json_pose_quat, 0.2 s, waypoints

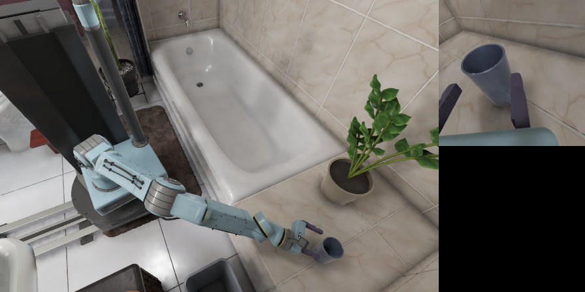R 792 465 91, 83 53 -17, 54 -84 -1, 72. Camera 741 111 849, -50 36 -79, 56 83 2
{"arm": {"position": [0.792, 0.465, 0.091], "rotation": [0.185, -0.736, -0.212, -0.616], "gripper": 0.072}}

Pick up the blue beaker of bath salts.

{"arm": {"position": [0.812, 0.480, 0.078], "rotation": [0.185, -0.735, -0.213, -0.617]}}
